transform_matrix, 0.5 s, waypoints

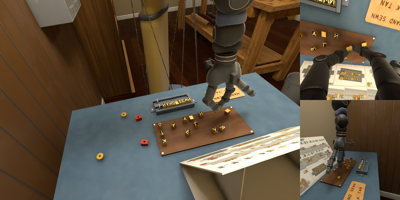R 389 -708 87, 11 -5 -99, 73 69 4, 64, tips 0 -16 176, 15 16 178, -15 125 156. Base. Camera 353 -1179 528, -34 65 -68, 92 38 -10
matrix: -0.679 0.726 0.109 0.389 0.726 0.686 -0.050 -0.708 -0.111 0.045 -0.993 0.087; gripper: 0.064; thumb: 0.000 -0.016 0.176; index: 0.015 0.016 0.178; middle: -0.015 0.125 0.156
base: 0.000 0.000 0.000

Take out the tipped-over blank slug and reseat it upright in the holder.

matrix: -0.779 0.389 0.491 0.386 0.435 0.900 -0.022 -0.704 -0.451 0.196 -0.871 0.087; gripper: 0.049; thumb: 0.000 -0.008 0.173; index: 0.015 0.004 0.173; middle: -0.015 0.127 0.155
